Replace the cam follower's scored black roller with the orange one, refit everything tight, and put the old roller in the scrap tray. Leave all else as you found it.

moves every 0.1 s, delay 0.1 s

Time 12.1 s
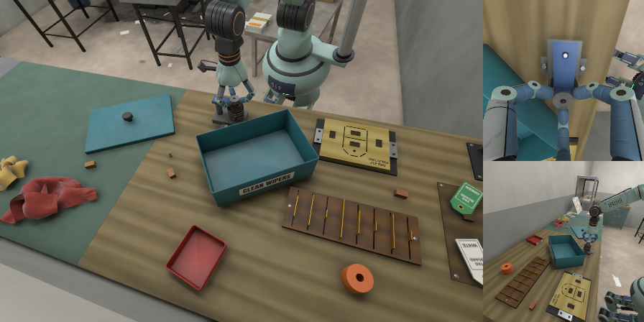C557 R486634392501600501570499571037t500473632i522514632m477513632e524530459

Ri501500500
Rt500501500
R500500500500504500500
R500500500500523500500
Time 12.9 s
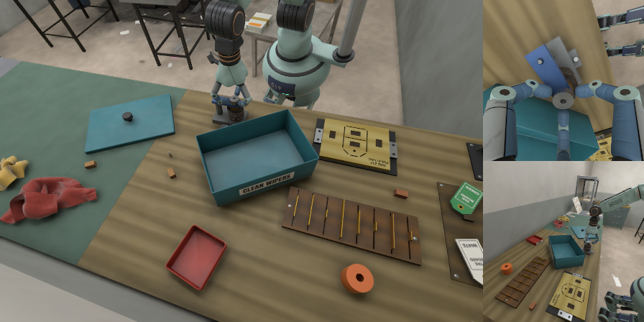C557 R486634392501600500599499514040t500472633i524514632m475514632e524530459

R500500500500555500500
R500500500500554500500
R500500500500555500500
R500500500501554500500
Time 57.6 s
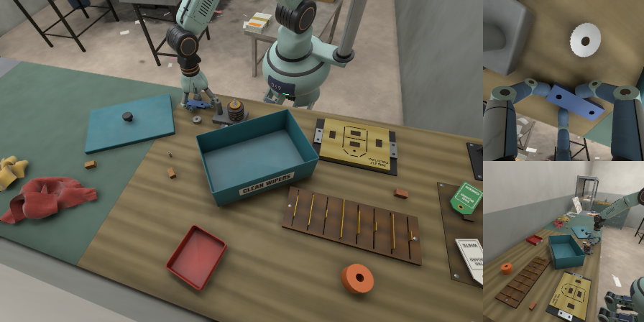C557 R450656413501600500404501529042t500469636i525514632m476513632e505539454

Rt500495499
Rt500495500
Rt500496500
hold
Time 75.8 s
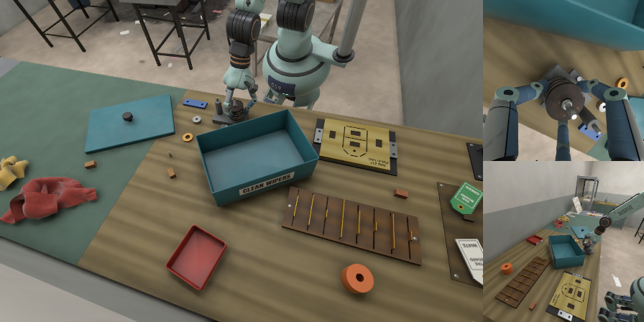C557 R485642392484595473401484504049t500466646i526516645m470516646e529526468

R500483500
R500481500
R500479500
R500476500i467480480
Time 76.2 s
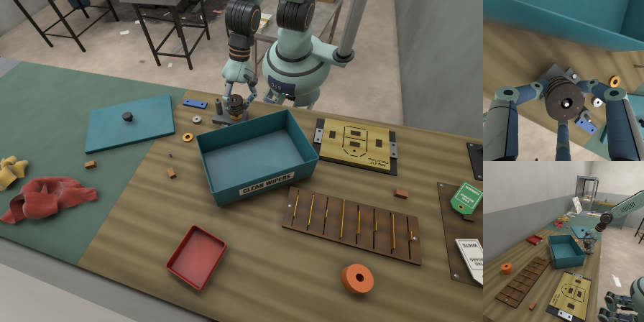C557 R485635392484595473401484504049t500466646i526516645m470516646e532525471

R500475501
R500475501
R500477501
R500477498
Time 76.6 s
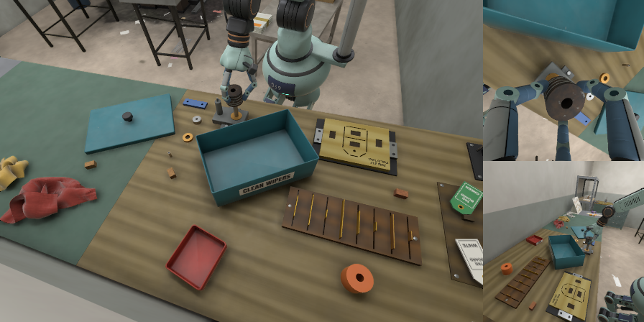C557 R485625392484595473401484504049t500466646i526516645m470516646e534523476

R498478489
R495478478500499500500
R491484466500498500500
R489491458500498500500i468479480m538477476
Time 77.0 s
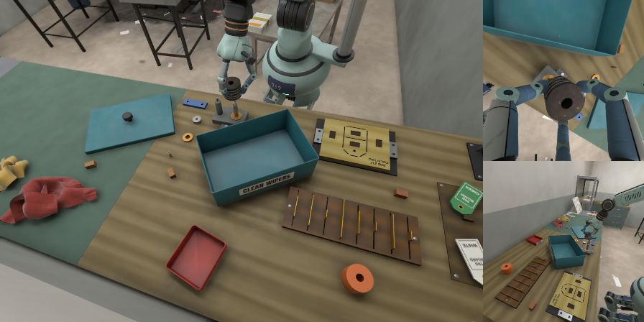C557 R484616385484595473401484503049t500466646i526516645m470516646e532524472

R489495454500497500500
R489497453499497500500
R489498453499497500500
R489499454499497501500
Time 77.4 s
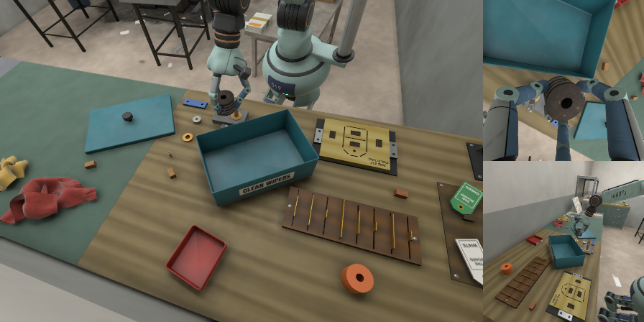C557 R480614367486595473401485499049t500466646i527515645m470516646e526529460

R489499454499497501500
R489500454499497500500
R489501455499498500500
R490502460499498501500
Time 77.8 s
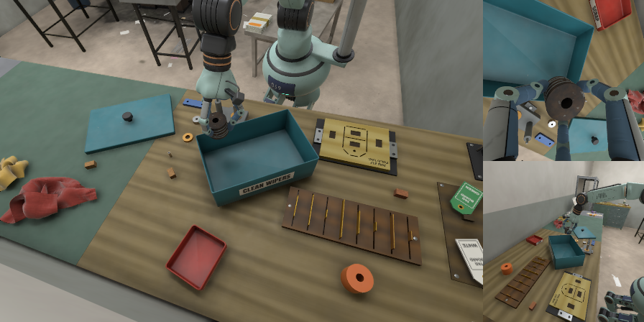C557 R475615344487595472401485494049t500466646i527515645m470516646e518543438

R493504470
R496505482
R498502492
hold
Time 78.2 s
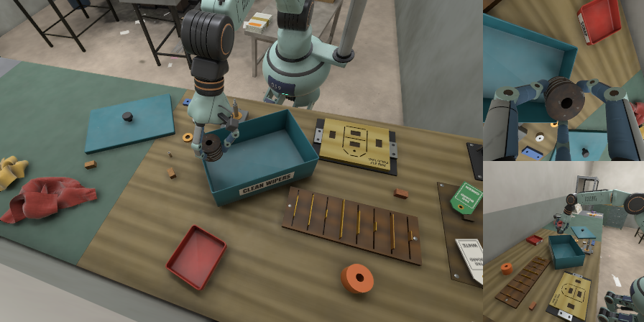C557 R472618333487595471402484493049t500466646i527515645m470516646e516551431

hold
hold
hold
hold
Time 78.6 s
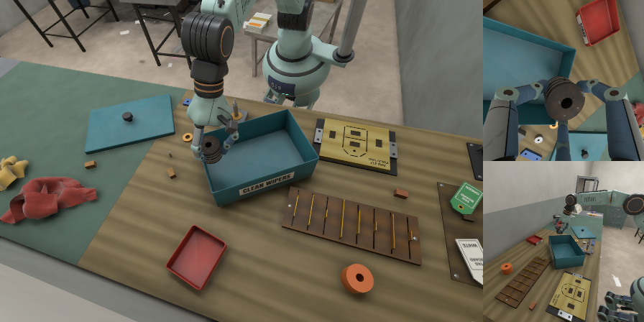C557 R472618332487595471402484493049t500466646i527515645m470516646e516551431

Ri468479481m537476475 B501501500
B504506500
B509512500
B514518500
R501500498 B518524500
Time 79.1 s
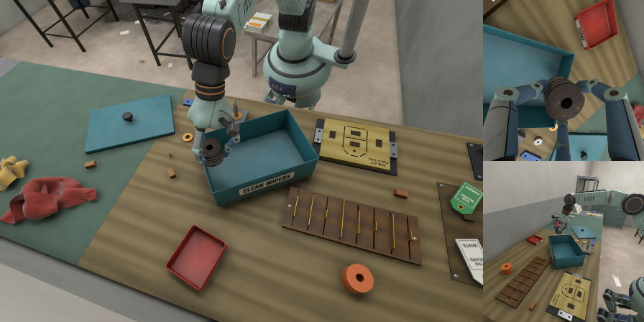C557 R474618327487595471402484493049t500466646i527515645m470515646e517551425

B521528500
B524531499
Ri469479482m538477475 B525533499
B526534500
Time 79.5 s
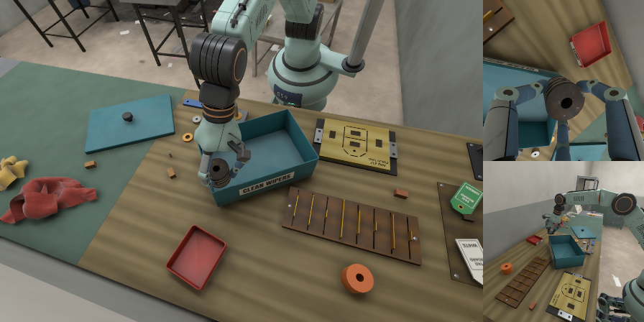C557 R478618313487595471402484493049t500466646i527515645m470515646e521551414

B526535500
B525533500
B523530499
B520526499
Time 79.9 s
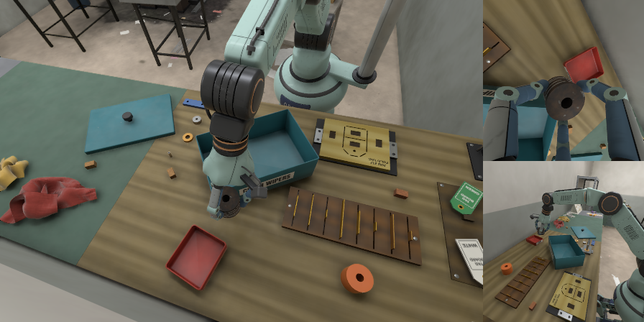C557 R485618293486595471402484493049t500466646i527515645m471516646e529551392

B517522500
B513517500
B509511500
hold
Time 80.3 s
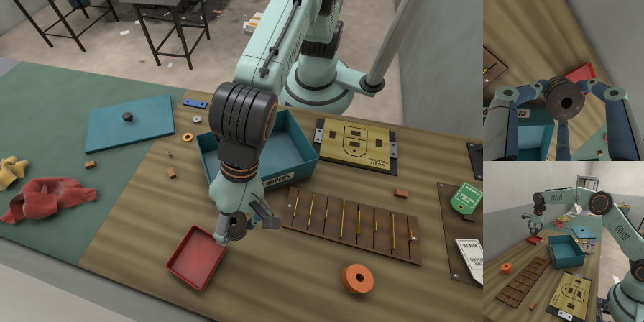C557 R488618283486595471402484493049t500466646i527515645m471516646e532551382

hold
hold
Rt499532485i470479482m538476474
hold
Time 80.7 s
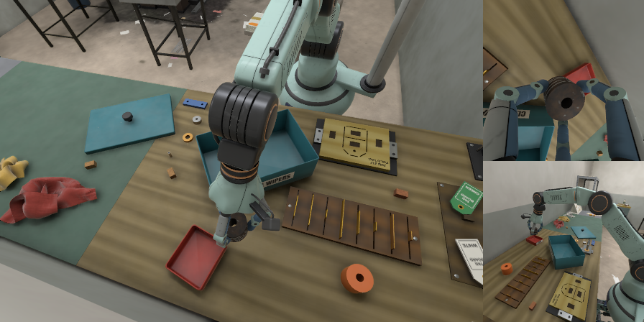C557 R488618284486595471402484493049t500466646i527515645m471516646e532551382

Rt499531486
hold
hold
R497501500
R493504499
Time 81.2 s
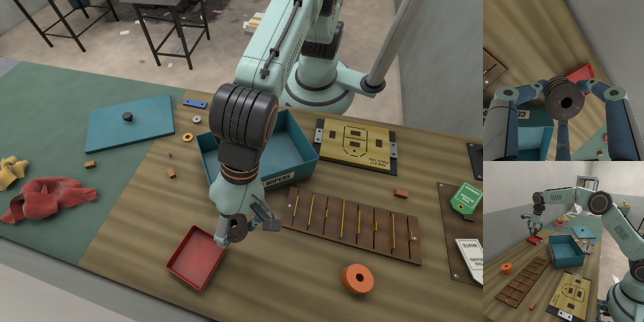C557 R487618284486595471402484493049t500466646i527515645m471516646e531551382

R486510497500501500500
R480515495500502500500
R472521493499504501500
R467525492499504501500
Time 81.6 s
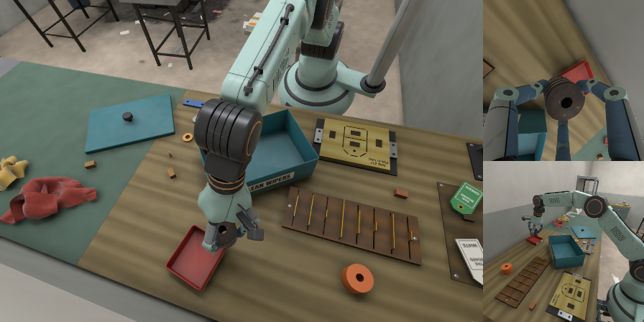C557 R480624282486595471401484496049t500466646i527515645m471515646e528556379

R465528492499504501500t499531486i470480483m537475474
R467530492499504501500
R475531494499503501500
R485531496499502501500
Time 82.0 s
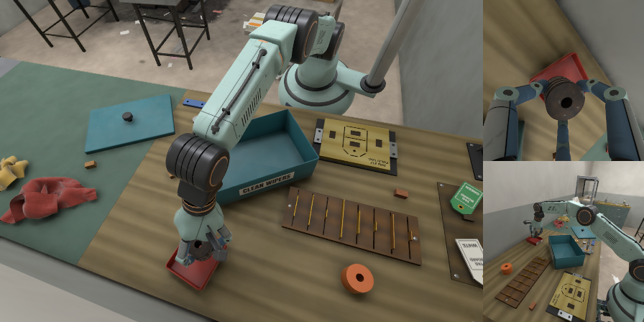C557 R465639278483594471402483502049t500466646i527515645m471515646e519573372

R493525498
R498518500
R500511500
R501507501
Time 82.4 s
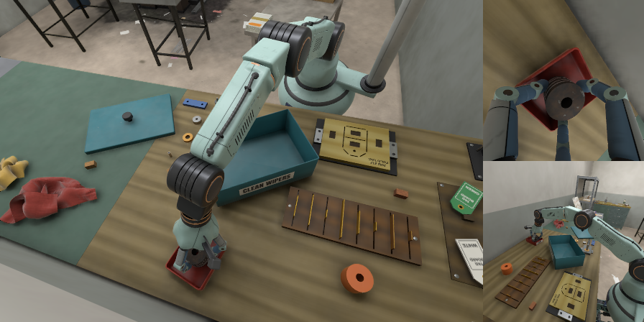C557 R463648277482594471402482503049t500466646i527515645m471515646e518576370

R501503501
Rt499531486i471480484
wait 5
R500497501
hold
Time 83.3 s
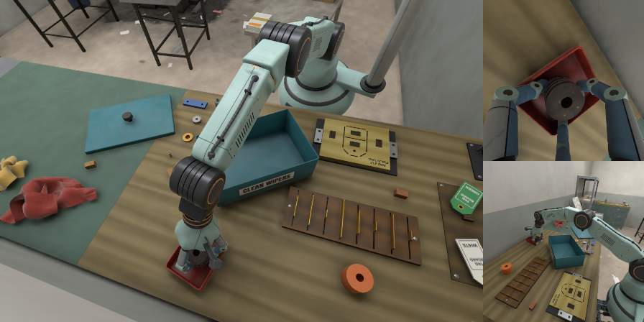C557 R463650277482594471402482503050t500466646i527515645m471515646e518577370

hold
hold
R500500500t500517495i485489494m521485490
Rt500501500i499500500m501500500
Rt500498500i502501500m498501500
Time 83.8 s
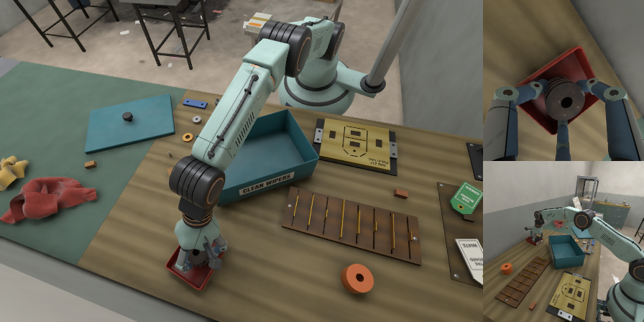C557 R463650277482594471402482503050t500465646i528515646m471515646e518577370

Rt500497500i503502500m497502500
hold
Rt500498500
Rt500500499m499501500
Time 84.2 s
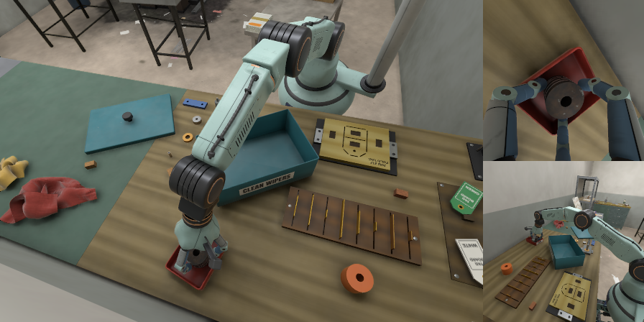C557 R463650277482594471402482503057t500462646i531517646m468517646e518577370

Rm498501500
R501497500499500500500t500501500
R501492500498500501500m498502500
R500484501496500502500t500500501i502501500
R500477501494500504500t500499500i503502500
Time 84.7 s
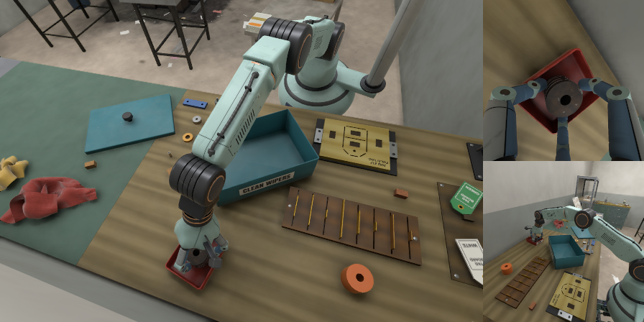C557 R463647277481593469402481504058t500463646i531517646m466518646e519572372

R501474501494500504500m500501500
R503477501497500502500t500499500
R513482498
R530486494501498500500i500501500
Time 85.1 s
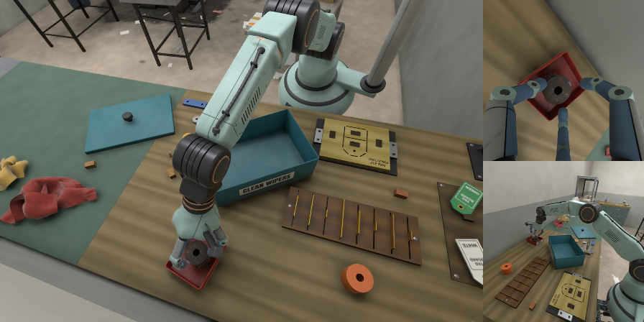C557 R464638278477590462403477505061t500461646i534518646m466519646e521565375

R545490492501496499500
R550493491501495499500
R550496491502495499500
R551498491502495499500m500501500
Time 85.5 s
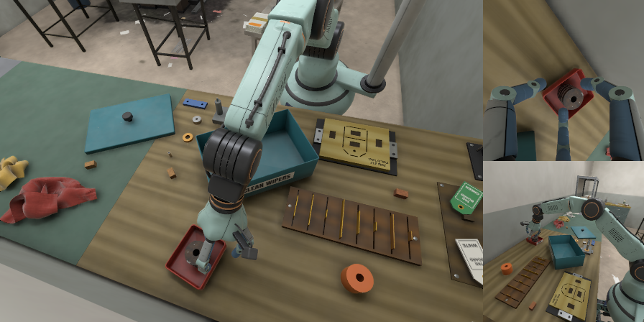C557 R484633274480591463402478499062t500461646i534519646m466519646e531557376

R551498491502494499500
R551498491502494499500
R550497491501494499500
R551497491501493499500
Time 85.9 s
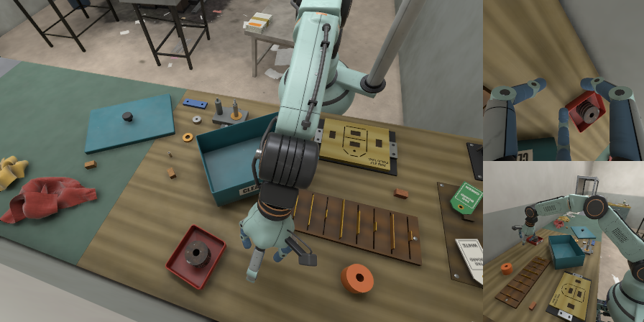C557 R506632271484592463403479490062t500461646i534519646m466520646e540554376

R551498491502493499500
R551498491502494499500
R551498491501494499500
R551498491501494499500
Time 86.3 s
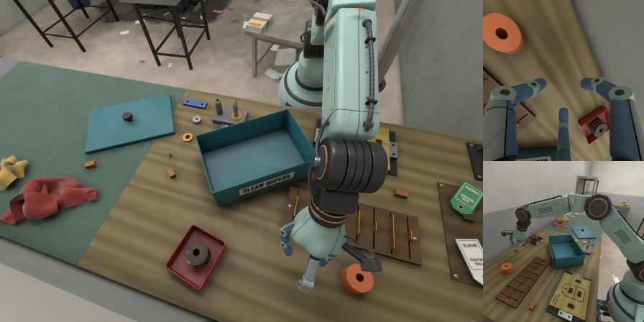C557 R526631268488593464404480481062t500461646i534519646m466520646e546554375

R550499491501495499500
R548501491501496499500
R541503493501497499500
R528506495500498499500
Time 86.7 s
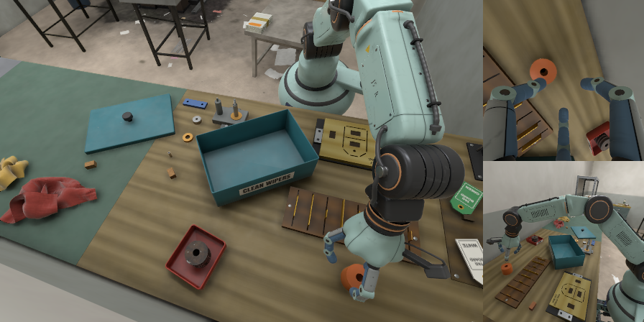C557 R551631264492593465406481473062t500461646i534519646m466520646e556556372

R515506497
hold
R501500500
hold
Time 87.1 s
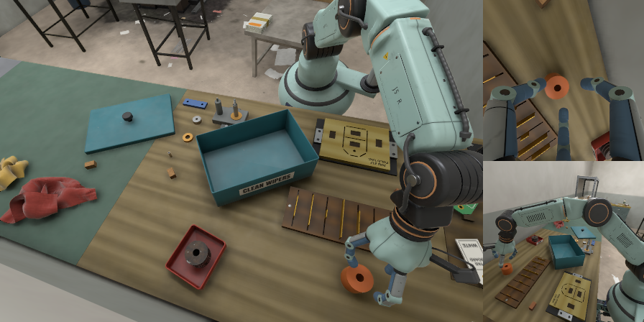C557 R557632263493593465406482472062t500461646i534519646m466520646e557556371

hold
R497509501500504500500t500495500i504503500m496502500
R495518502500508500500
R496524501500507500500
